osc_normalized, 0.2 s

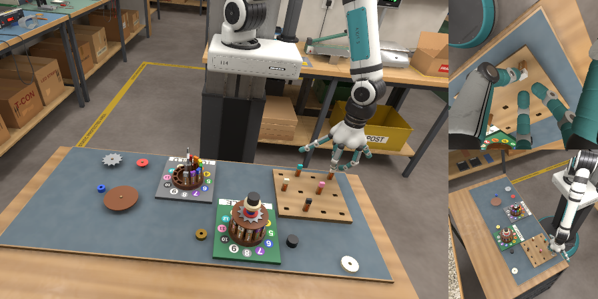R 395 347 98, 0 0 -100, 100 2 0, 23, tips 0 -20 147, 113 -37 129, 12 16 147, -11 16 146, -110 -36 132. Base. Camera 1102 -19 639, -80 0 -60, -6 99 8

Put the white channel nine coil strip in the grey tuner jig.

[0.006, -0.002, -0.075, 0.000, 0.000, 0.000, 0.70, 0.000, 0.000, 0.000, 0.000, 0.000, 0.000, 0.000, 0.000, 0.000, 0.000, 0.000, 0.000, 0.000, 0.000, 0.000, 0.000, 0.000, 0.000]
